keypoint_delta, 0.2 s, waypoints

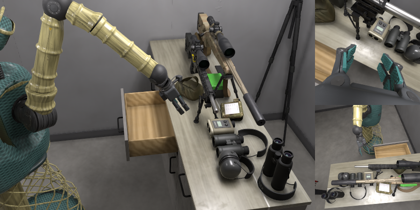R 103 894 1213, 47 86 20, 34 3 -94, 70. Camera 2076, 0 59 81, 100 1 0

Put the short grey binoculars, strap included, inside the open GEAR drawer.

R526521463535483493512487504
